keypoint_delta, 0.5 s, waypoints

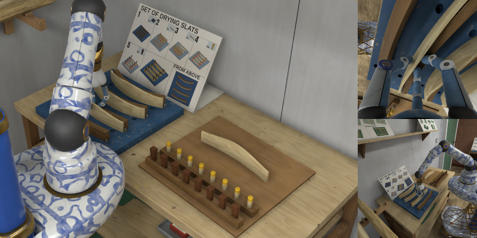R -284 1157 1619, -4 100 -2, 69 4 73, 22, tips 0 -19 147, 17 9 147, -16 9 146. Base. Camera 1240, 1 60 80, 100 -2 0

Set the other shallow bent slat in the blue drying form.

R502480500495500495505500505t500497500i503502499m496503500 B499500500
